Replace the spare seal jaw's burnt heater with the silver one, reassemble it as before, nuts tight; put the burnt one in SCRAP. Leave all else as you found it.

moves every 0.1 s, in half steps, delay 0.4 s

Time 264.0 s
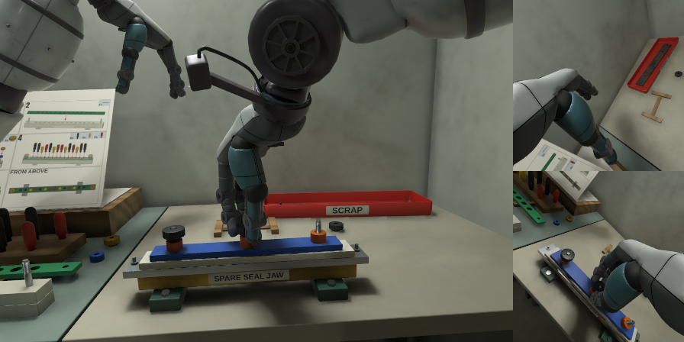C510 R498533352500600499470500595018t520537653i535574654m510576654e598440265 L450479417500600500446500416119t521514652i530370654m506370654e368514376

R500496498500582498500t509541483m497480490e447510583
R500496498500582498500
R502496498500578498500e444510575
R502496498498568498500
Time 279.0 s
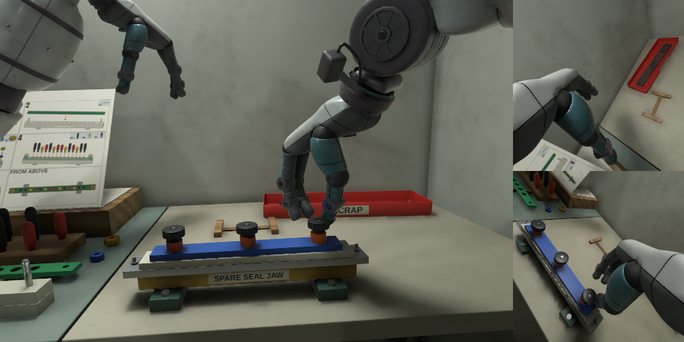C510 R523531359500600500450500587031t510535651i534586654m509586654e604442252 L450479417500600500446500416119t521514652i530370654m506370654e368514376

R474502508500492502500t511506501
R480502515500490502500t509511500
R487500520500490502500t506516500e492500523
R496500526502490500500t501520499e493496519
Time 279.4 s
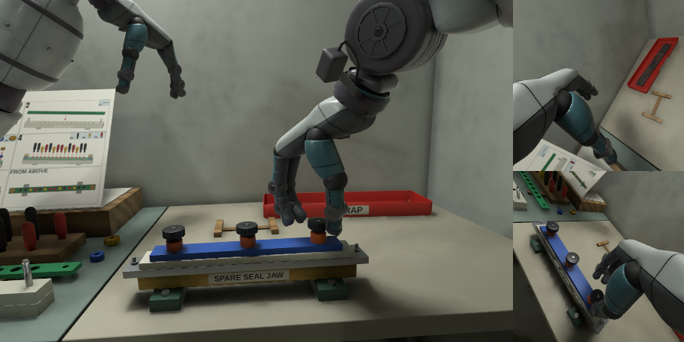C510 R520531356500600500445500583048t513518653i534586654m509586654e604443251 L450479417500600500446500416119t521514652i530370654m506370654e368514376

R504500527502490500500t496522498
R515502522500490500500t490520497
R524500516500490500500t491512498
R528502504502488500500t488504499
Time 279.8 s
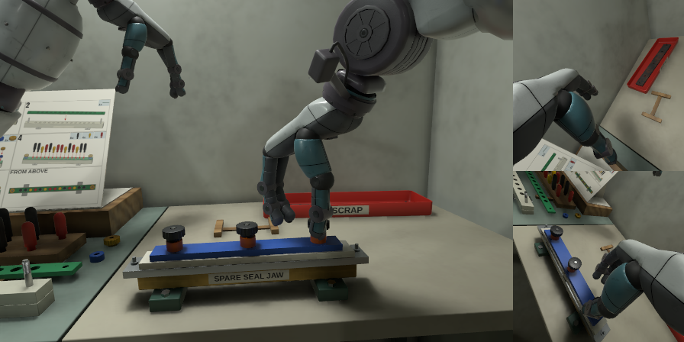C510 R516531358500600499439500579051t531515654i534586654m509586654e602443255 L450479416500600500446500416119t521514652i530370654m506370654e367514375

R526504492502488500500t486496501
R519504483500490500500t486489502
R512506475498490500500t489483503
R504506472500490500500t496480504
